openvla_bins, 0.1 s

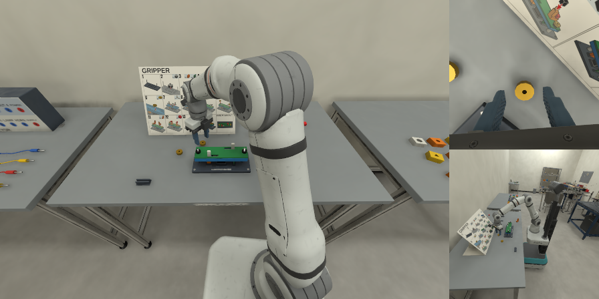R -101 -49 713, 0 68 73, 64 -56 52, 49. Base. Camera 524, 0 -68 -73

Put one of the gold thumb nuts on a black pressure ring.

128 132 132 128 128 128 113 128 128 128
